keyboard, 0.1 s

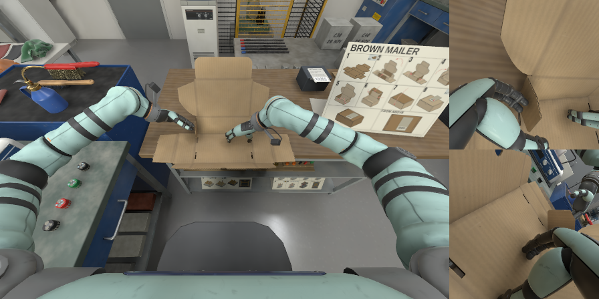R 58 481 348, -2 98 17, -100 -3 2, 64, tips 12 0 105, 16 79 106, 4 75 105. L -126 416 361, 85 38 -37, 0 -70 -71, 50, tips 13 -8 105, 17 -72 106, 4 -71 105. Base. Head 0 50. Camera 1355, 0 84 54, 100 0 0

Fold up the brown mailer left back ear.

R> x15 L> d14 f3 w3 k2 x2
